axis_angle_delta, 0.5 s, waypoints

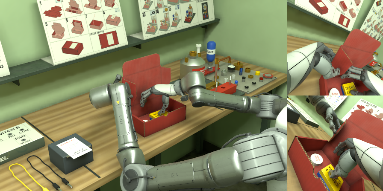R 751 43 862, 35 22 -91, 77 49 41, 65, tips 12 11 134, 25 92 135, 6 92 135, -12 94 132. L 798 135 939, 0 -87 -50, -100 0 0, 28, tips 16 -32 132, 25 -75 135, 7 -77 135, -11 -77 132. Base. Camera -319 886 1573, 72 -54 -43, -61 -79 -2

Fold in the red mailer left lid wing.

right position: 0.2 -0.1 -0.9; rotation: 0.78 -0.59 -0.23 0.5; gripper: 7.8; thumb: -0.2 -1.2 0.0; index: 0.0 0.0 0.0; middle: 0.0 0.0 0.0; ring: 0.0 0.1 -0.1
left position: 0.9 -2.1 -0.2; rotation: -0.80 0.60 0.04 0.1; gripper: 0.7; thumb: 0.0 -1.3 -0.3; index: -0.1 1.1 -0.2; middle: 0.0 0.8 0.0; ring: 0.0 0.7 0.0
base: 0.0 0.0 0.0
